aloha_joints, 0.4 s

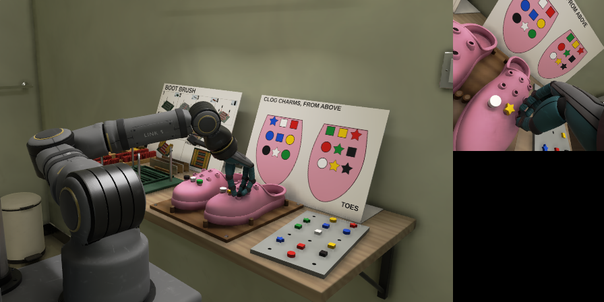R joints -88 88 -103 120 94 66 -20, 481 102 82, 0 0 -100, 96 -27 0, 9, tips 13 27 105, 20 49 105, 5 49 105. Torso joints 531. Base. Camera -238 -530 420, 71 67 -24, 69 -72 3
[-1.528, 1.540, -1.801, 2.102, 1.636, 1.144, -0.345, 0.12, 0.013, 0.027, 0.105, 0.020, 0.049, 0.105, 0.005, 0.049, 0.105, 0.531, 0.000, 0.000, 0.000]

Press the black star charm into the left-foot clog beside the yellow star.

[-1.531, 1.546, -1.786, 2.108, 1.648, 1.133, -0.348, 0.00, 0.016, 0.051, 0.095, 0.018, 0.037, 0.100, 0.004, 0.039, 0.100, 0.531, 0.000, 0.000, 0.000]
